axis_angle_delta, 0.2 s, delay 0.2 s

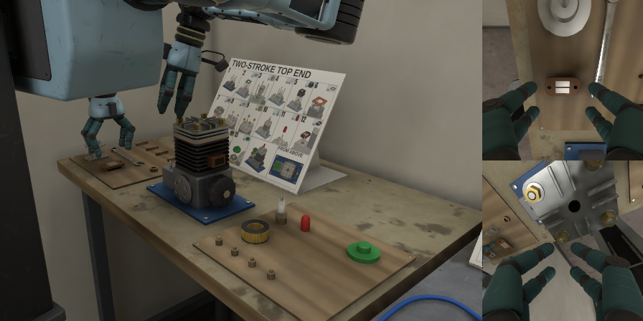R 331 93 209, -24 20 -95, -62 -79 -1, 19, tips 18 -18 131, 19 18 131, -19 18 131, -19 -18 131. L 359 360 63, 0 0 -100, 98 -21 0, 64, tips 18 40 131, 19 -40 131, -19 -40 131, -19 40 131. Base. Camera -278 -561 412, 74 57 -34, 61 -79 0

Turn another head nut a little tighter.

right position: 0.1 0.1 -1.4; rotation: -0.14 0.08 -0.99 0.8; gripper: 2.0; thumb: 0.0 0.0 0.0; index: 0.0 0.0 0.0; middle: 0.0 0.0 0.0; ring: 0.0 0.0 0.0
left position: 0.0 0.0 0.0; gripper: 6.4; thumb: 0.0 0.0 0.0; index: 0.0 0.0 0.0; middle: 0.0 0.0 0.0; ring: 0.0 0.0 0.0
base: 0.0 0.0 0.0
